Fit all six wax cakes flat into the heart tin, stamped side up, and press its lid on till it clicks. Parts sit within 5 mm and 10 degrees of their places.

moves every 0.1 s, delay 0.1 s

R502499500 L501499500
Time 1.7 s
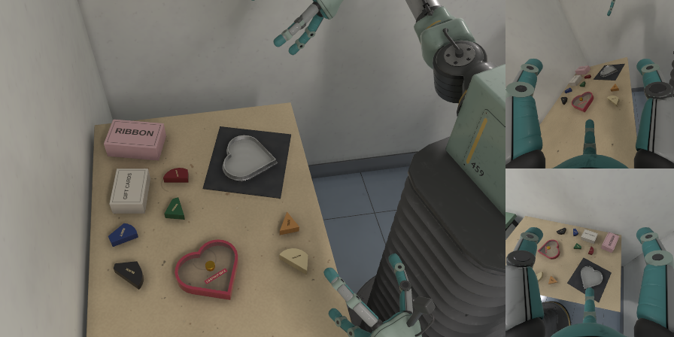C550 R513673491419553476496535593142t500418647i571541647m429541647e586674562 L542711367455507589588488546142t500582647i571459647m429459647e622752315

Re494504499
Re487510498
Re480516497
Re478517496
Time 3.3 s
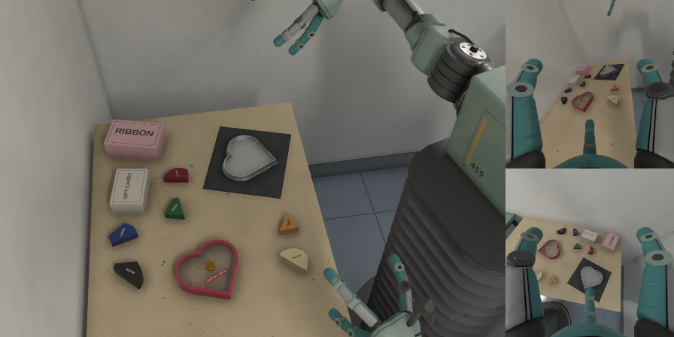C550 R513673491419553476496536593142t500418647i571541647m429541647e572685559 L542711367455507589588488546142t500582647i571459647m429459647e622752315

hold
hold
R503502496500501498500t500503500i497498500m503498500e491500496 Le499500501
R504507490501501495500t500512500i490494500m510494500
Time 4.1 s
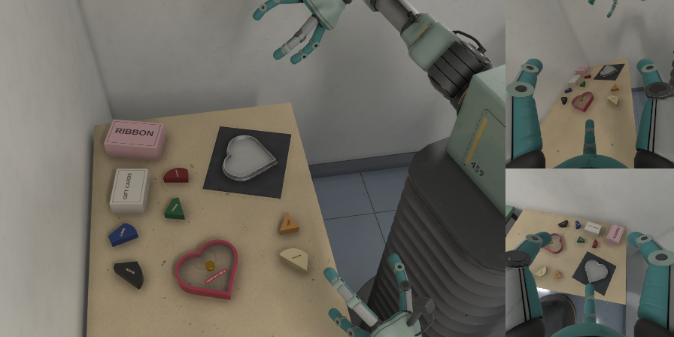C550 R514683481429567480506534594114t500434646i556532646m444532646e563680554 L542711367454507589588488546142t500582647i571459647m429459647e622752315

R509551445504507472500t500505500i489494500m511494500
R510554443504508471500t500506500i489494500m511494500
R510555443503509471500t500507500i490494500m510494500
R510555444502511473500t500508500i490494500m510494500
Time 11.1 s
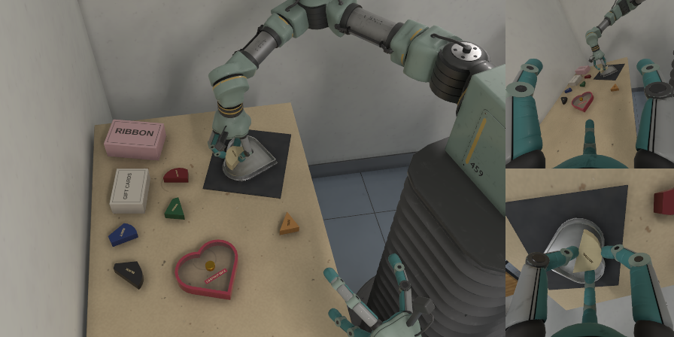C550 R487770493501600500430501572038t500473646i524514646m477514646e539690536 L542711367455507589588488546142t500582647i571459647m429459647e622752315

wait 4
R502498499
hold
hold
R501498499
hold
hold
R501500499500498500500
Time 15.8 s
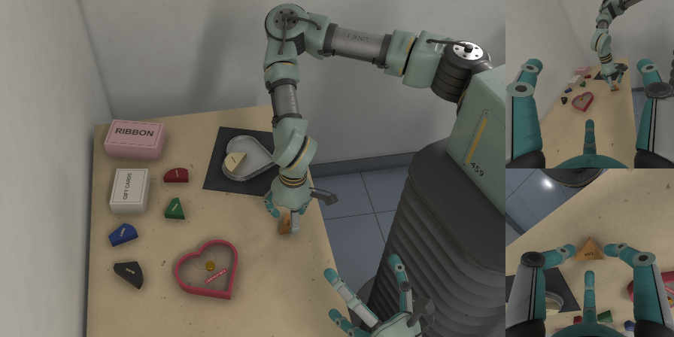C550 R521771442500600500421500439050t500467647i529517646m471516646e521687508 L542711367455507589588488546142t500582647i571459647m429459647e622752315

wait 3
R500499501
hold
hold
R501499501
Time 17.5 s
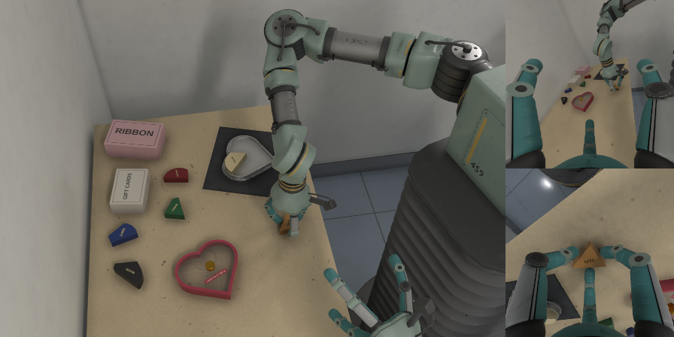C550 R521776443500600500421500439035t500474646i522513645m478513645e520690508 L542711367455507589588488546142t500582647i571459647m429459647e622752315

Rt500504499i495497499m505497499
Rt500505501i497498501m504498501
Rt500509501i492495501m508495501
Rt500502501i500500501m500500501
Rt500500499i498499498m502499498
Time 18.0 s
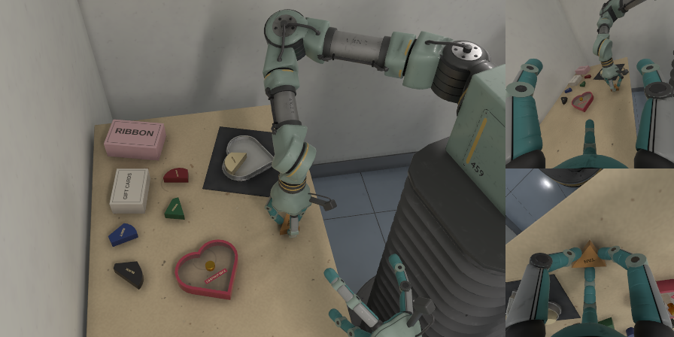C550 R521776443500600500421500439027t500478647i519511647m482511647e520690508 L542711367455507589588488546142t500582647i571459647m429459647e622752315

Rt500503496i494496495m506496495
Rt500505496i492495495m509495495
Rm507496496
Rt500507498i491496497m509495497
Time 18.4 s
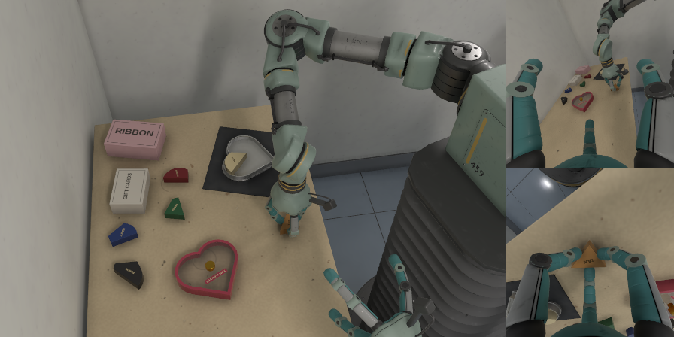C550 R521776443500600500421500439026t500478645i518510645m482510645e520690508 L542711367455507589588488546142t500582647i571459647m429459647e622752315

hold
hold
Rm509495496
hold
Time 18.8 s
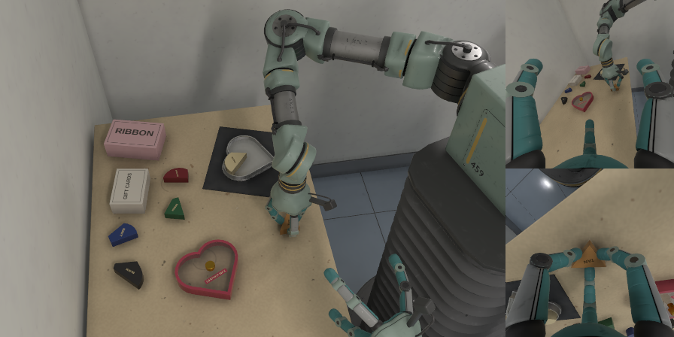C550 R521776443500600500421500439026t500478645i518510645m482510646e520690508 L542711367455507589588488546142t500582647i571459647m429459647e622752315

hold
R501492501
R500484501500501500500
R499471506500506500500
R497463512500513500500
R494468523500525500500
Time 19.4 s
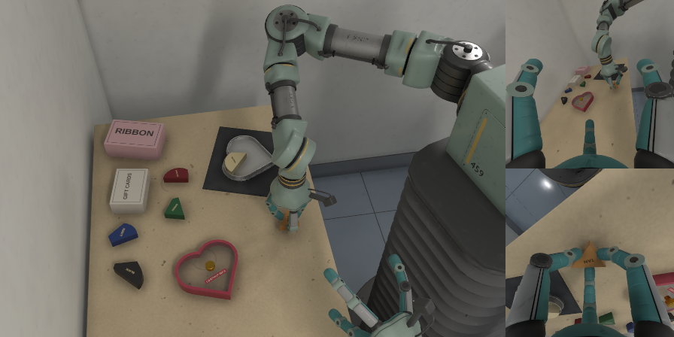C550 R520769444500600500418500443026t500478645i518510645m482510646e522686510 L542711367455507589588488546142t500582647i571459647m429459647e622752315

R491479533500535500500
R489491540500543499500
R487497543500546499500
R487499543500547500500
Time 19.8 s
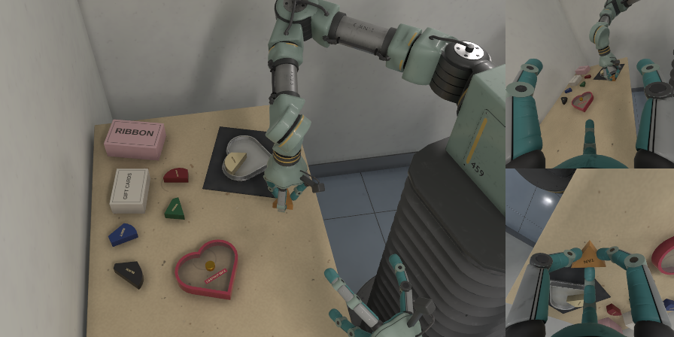C550 R517764455501600500402500482026t500478645i518510645m482510646e528686522 L542711367455507589588488546142t500582647i571459647m429459647e622752315

R487499543501547500500
R488499543501547500500
R488499543501547500500
R488498542500547501500
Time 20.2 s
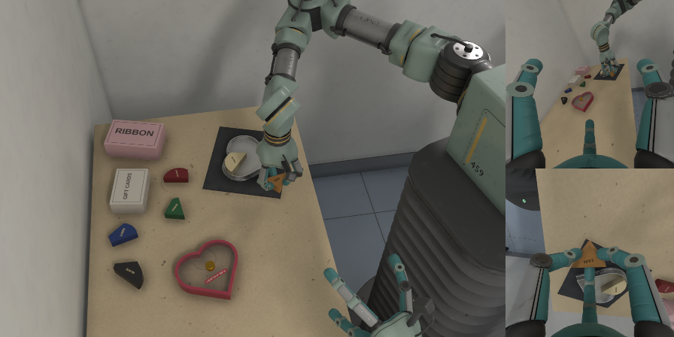C550 R512764469501600500406501535026t500478645i518510645m482510646e536687533 L542711367455507589588488546142t500582647i571459647m429459647e622752315

R487498542500546501500
R488498542500546501500
R488499543500546500500
R488499543500547500500
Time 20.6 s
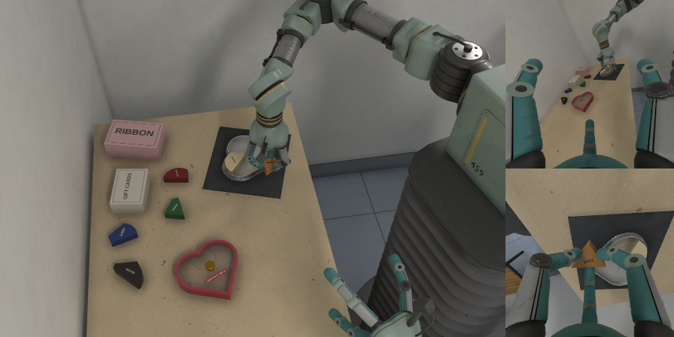C550 R508764485500600499441500581026t500478645i518510645m482510646e544689542 L542711367455507589588488546142t500582647i571459647m429459647e622752315

R487498542500546500500
R488499540501544500500
R490501535501540500500
R493507525501528500500
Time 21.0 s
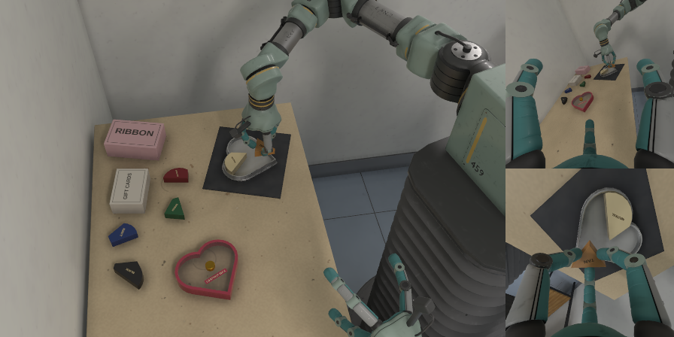C550 R504765498500600500486500599026t500478645i518510645m482510646e551689547 L542711367455507589588488546142t500582647i571459647m429459647e622752315

R497511514500516501500
R499510505500506501500
R501505501i492495497
hold
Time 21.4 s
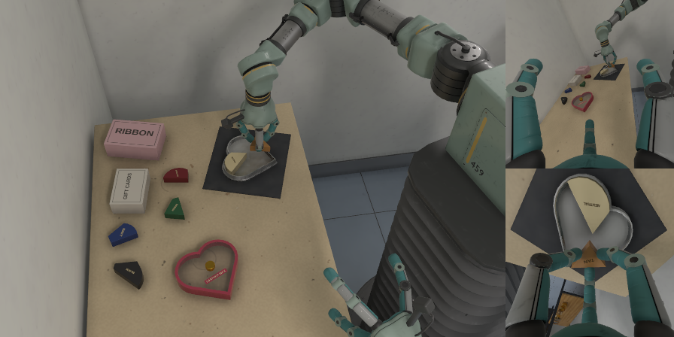C550 R503768500500600500495500600026t500478645i518510645m482510646e552690548 L542711367455507589588488546142t500582647i571459647m429459647e622752315

hold
R501498499500500500500
hold
R501500499
R501503500
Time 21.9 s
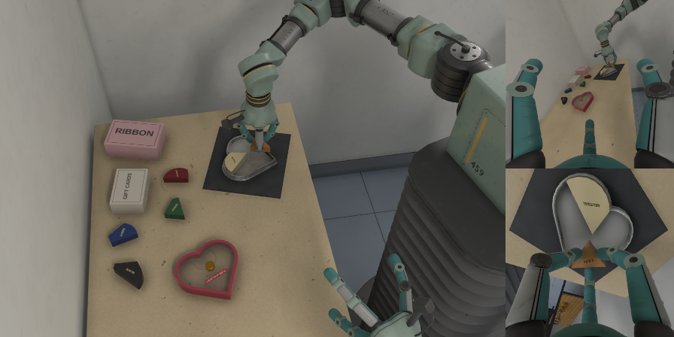C550 R503768500500600500496500600026t500478646i518510646m482510646e552690548 L542711367455507589588488546142t500582647i571459647m429459647e622752315

R502506500
R502508500
R502508500
R502508500
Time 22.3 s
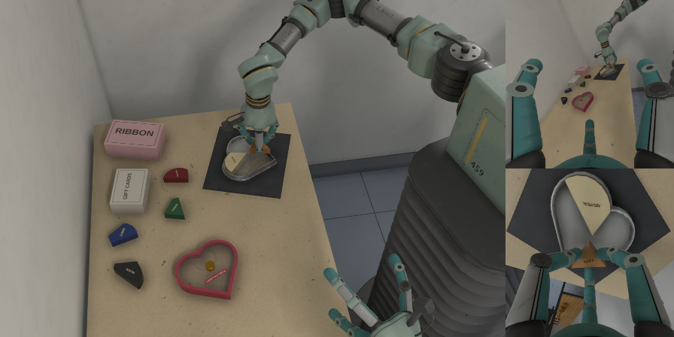C550 R503770500500600500495500600026t500478646i518510646m482510646e552691547 L542711367455507589588488546142t500582647i571459647m429459647e622752315

R501507500
R501506501
R501504501t500503499i496497498m505497498
Rt500501500i499500500m501500500
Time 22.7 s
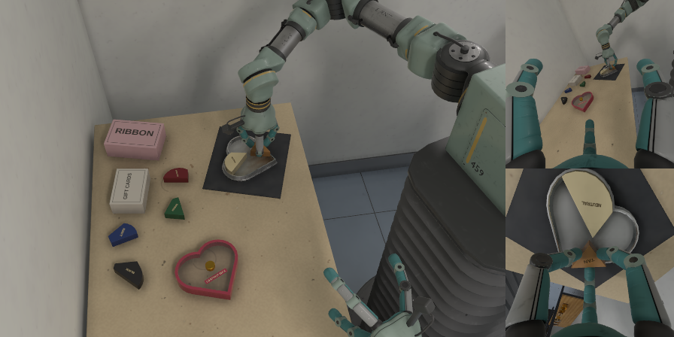C550 R503773501500600500495500600026t500478646i518510646m482510646e551691547 L542711367455507589588488546142t500582647i571459647m429459647e622752315

Rt500499500i501501500m499501500
R502498500500501500500t500498500i501501500m498501500
hold
hold
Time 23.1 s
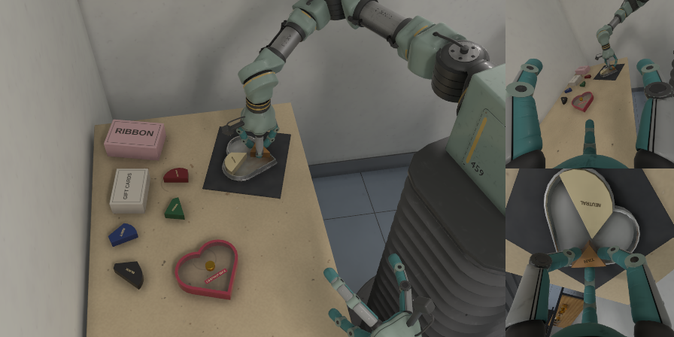C550 R503774501500600500496500600030t500476646i520511646m480511646e551691547 L542711367455507589588488546142t500582647i571459647m429459647e622752315

hold
Rt500501500
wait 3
R501493500t500501500m501500500
R501486500500499501500
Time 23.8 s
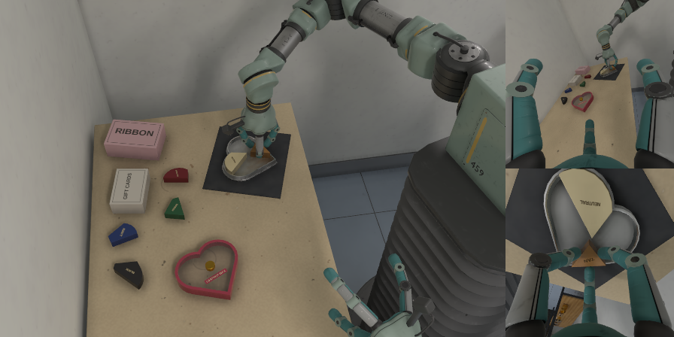C550 R503773501500600500496500600030t500477646i520511646m480511646e551691547 L542711367455507589588488546142t500582647i571459647m429459647e622752315

R501472499500497502500
R501461498501493504500t500497500i504502500m496502500
R501456497503485508500t500487500i511507500m488507500
R501460497505477512500t500483501i515509501m485509501
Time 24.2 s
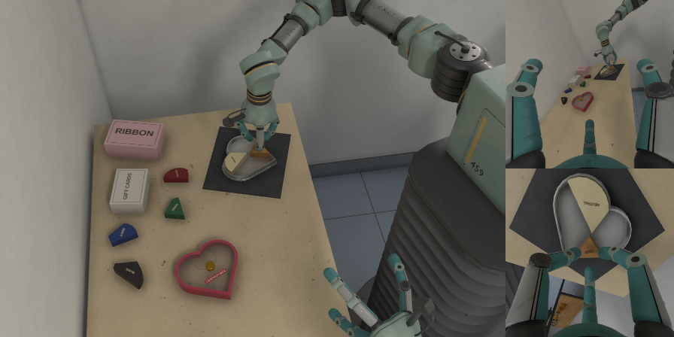C550 R503764501496600500490499599037t500473646i523513646m477513646e554689549 L542711367455507589588488546142t500582647i571459647m429459647e622752315

R501469497507471515500
R501477497509468516500t500493500
R501482496511467517500
R501484496513467517500
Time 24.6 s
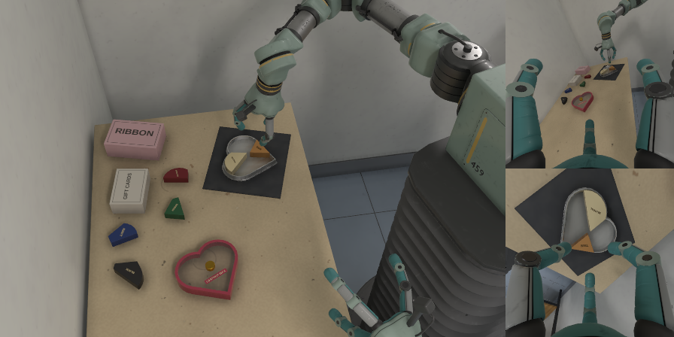C550 R502755500478597505458486590064t500460647i535520647m466520647e558688552 L542711367455507589588488546142t500582647i571459647m429459647e622752315

R501485496514468516500m499500500
R501485496516469516500
R501486496517470515500
R501486496517472514500
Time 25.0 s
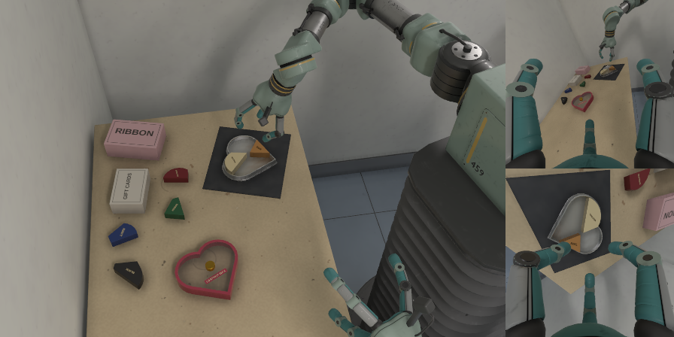C550 R502750499458590510435463566065t500459646i535520647m465520647e561688554 L542711367455507589588488546142t500582647i571459647m429459647e622752315

R501488497515477512500
R501491497512484509500
R502495498507491505500
hold
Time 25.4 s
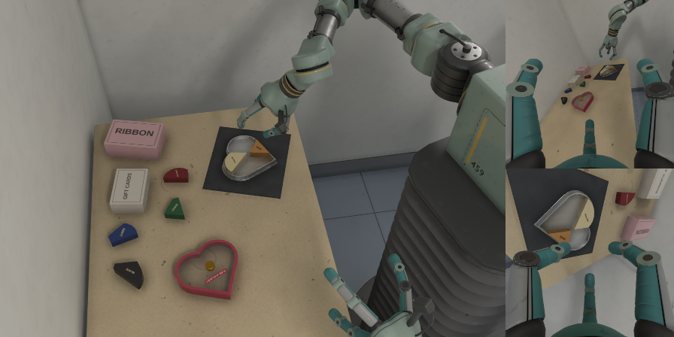C550 R501747498446583512428446543065t500459646i535520647m465520647e562688554 L542711367455507589588488546142t500582647i571459647m429459647e622752315

hold
R501498500
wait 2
B501499503
B502498514
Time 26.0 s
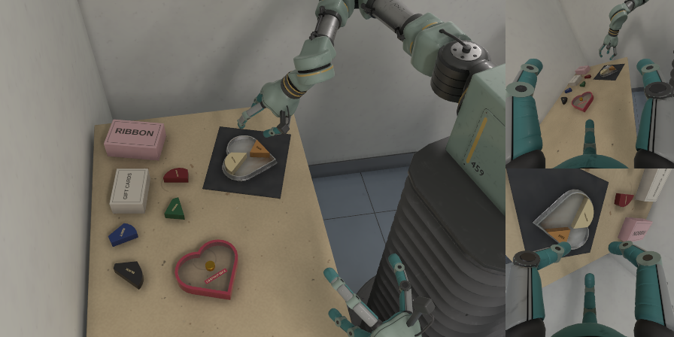C550 R501747498446583512427446543065t500459646i535520647m465520647e562688554 L542711367454507589588488546142t500582647i571459647m429459647e622752315

B504495529
B507492545
B510490558
B512488568
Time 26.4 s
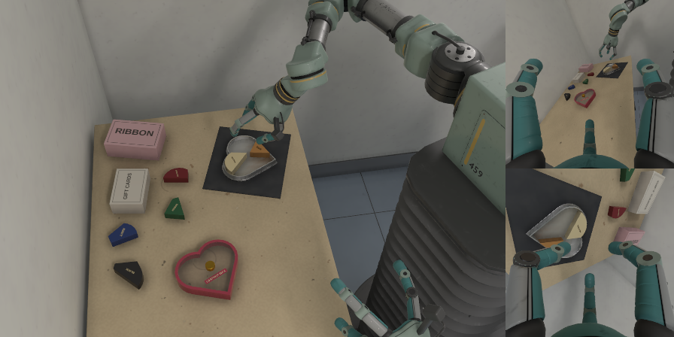C550 R493747487445583507424446536065t500459646i535520647m465520647e545688547 L545711360447507584584488554142t500582647i571459647m429459647e631752316

B512487575
B513487579
B513487580
B513488576
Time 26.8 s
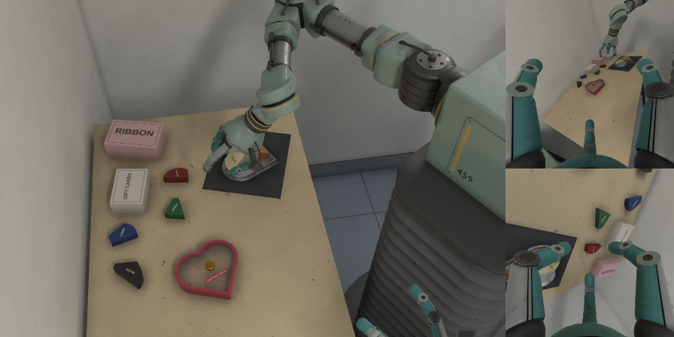C550 R477747459445583496418446520065t500459646i535520647m465520647e515688527 L554711346431507572571488570142t500582647i571459647m429459647e648752320

B511488569
B510490558
B507492545
B505495530
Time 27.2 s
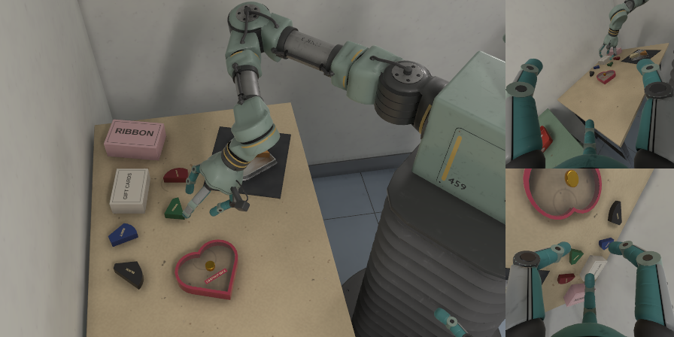C550 R467747429446583485416446503065t500459646i535520647m465520647e495688507 L565711333418507557556488582142t500582647i571459647m429459647e661752325

B502498515
hold
hold
hold
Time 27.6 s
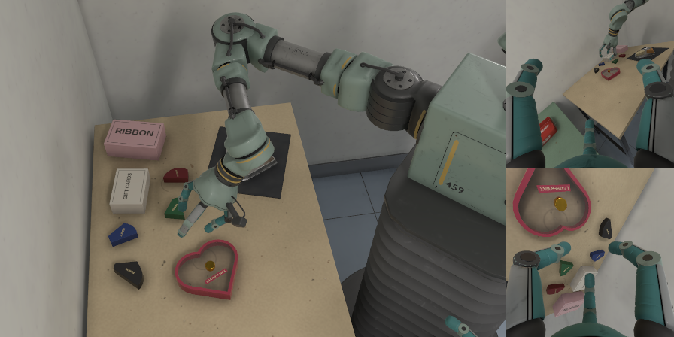C550 R467747425447583484416446501065t500459646i535520647m465520647e492688504 L568711332416507554553488584142t500582647i571459647m429459647e663752326

hold
hold
hold
hold
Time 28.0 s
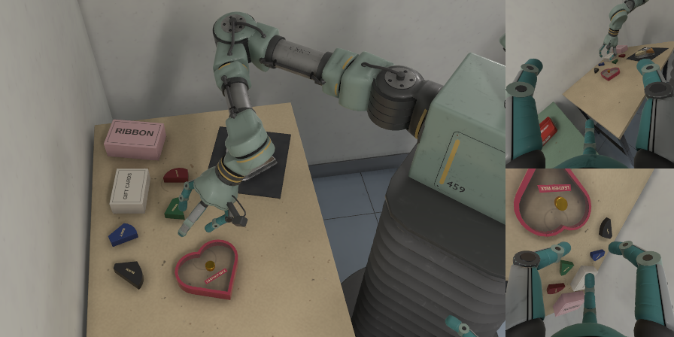C550 R467747425447583484416446501065t500459646i535520647m465520647e492688504 L567711332416507555554488584142t500582647i571459647m429459647e663752326

hold
R496500499500501498500
R489502496501501495500
R475506491502503489500
R463509487503504483500
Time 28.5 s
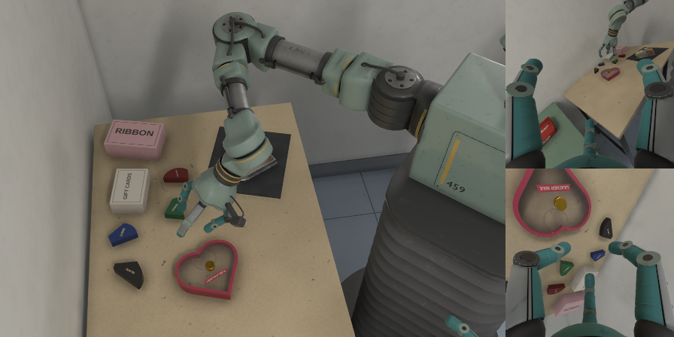C550 R465748424449585485414449502065t500459646i535520647m465520647e491688502 L567711332416507555554488584142t500582647i571459647m429459647e663752326

R452512483504506478500
R447513481505507476500
R447514480505507476500
R450516482505507477500
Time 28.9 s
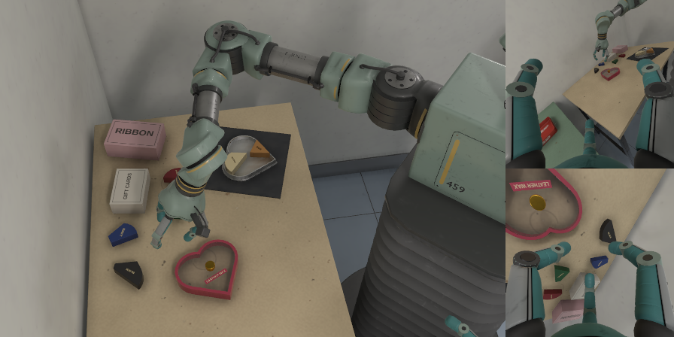C550 R450753419470595492405471506065t500459646i535520647m465520647e485688490 L567711332416507554553488584142t500582647i571459647m429459647e663752326

R454517484505506479500
R460522486504506482500
R468530489504505486500
R478535492503504491500
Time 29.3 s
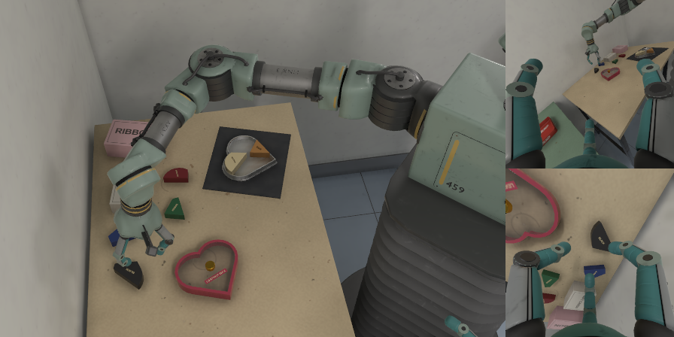C550 R436760414494600498401494511065t500459646i535520647m465520647e480691471 L567711332416507554553488584142t500582647i571459647m429459647e663752326

R487533497502502495500
R495523499
R499512501
hold
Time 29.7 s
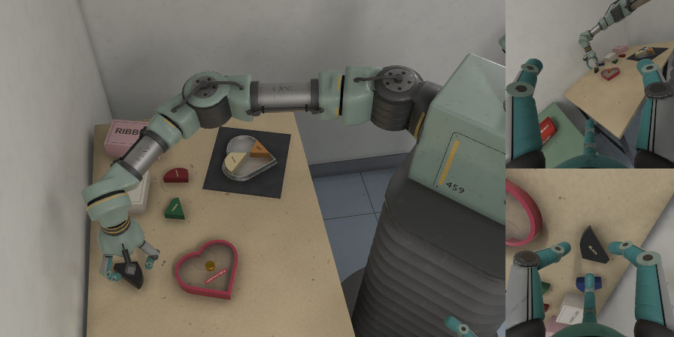C550 R431770413501600500401501514065t500459646i535520647m465520647e479695463 L567711332416507554554488584142t500582647i571459647m429459647e663752326

hold
hold
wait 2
R502497500
hold
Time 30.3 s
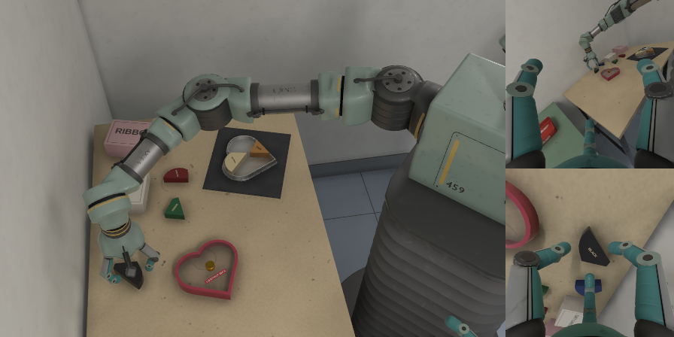C550 R431771413500600500401500514065t500459646i535520647m465520647e479695463 L567711332416507555554488584142t500582647i571459647m429459647e663752326

hold
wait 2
R502504500t500501500i499500500
R502509500t500504500i496498500m504498500
R502514500t500505500
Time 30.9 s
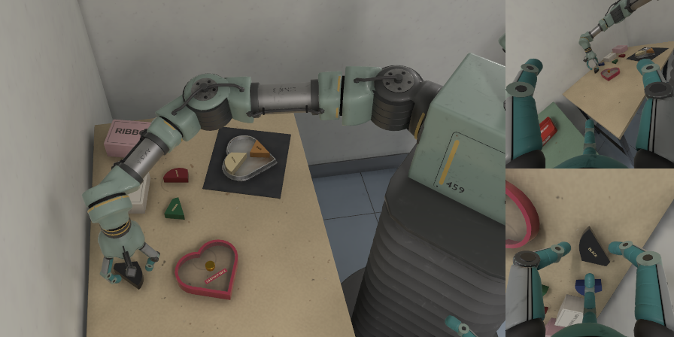C550 R431772413500600500401500514063t500461646i534520647m466520647e479696462 L567711332416507555554488584142t500582647i571459647m429459647e663752326

R501514500t500502500i496497499m504498499
Rt500506499i491495498m509495498
R502504501t500501500i499500500m501500500
hold
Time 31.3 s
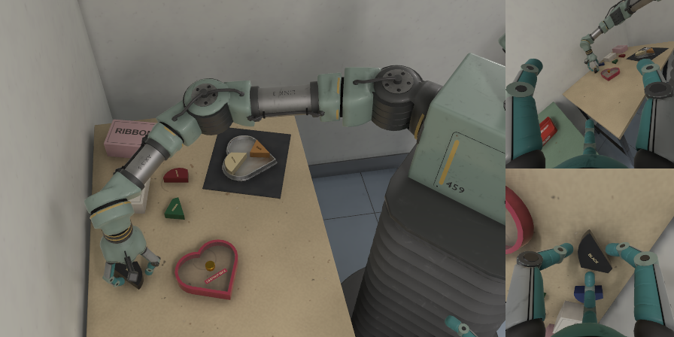C550 R431776413500600500401500514050t500465646i528516646m472516646e479698461 L567711332416507555554488584142t500582647i571459647m429459647e663752326

Rt500502501i498499501m502499501
Rt500511500i491494500m509494500
Rt500512500
Rt500503499i496498499m503498499
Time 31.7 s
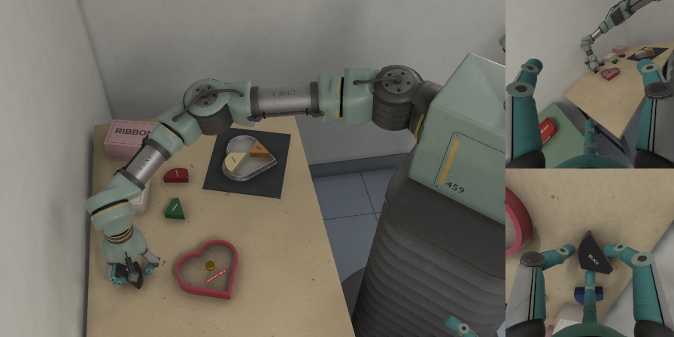C550 R431776413500600500401500514042t500471647i525515647m475515647e479698462 L567711332416507555554488584142t500582647i571459647m429459647e663752326

Rt500503498i493496497m507497497
R501499500t500506496i489494494m511494494
Rt500507497i489494495m511495495
hold
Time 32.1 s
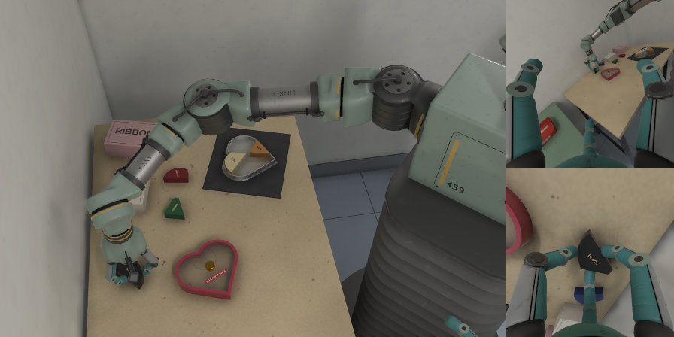C550 R431776413500600500401500514040t500471646i525514646m476513646e479698462 L567711332416507555554488584142t500582647i571459647m429459647e663752326

Rm509496497
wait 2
R502491500
R503483502500501501500
R508469508500505501500
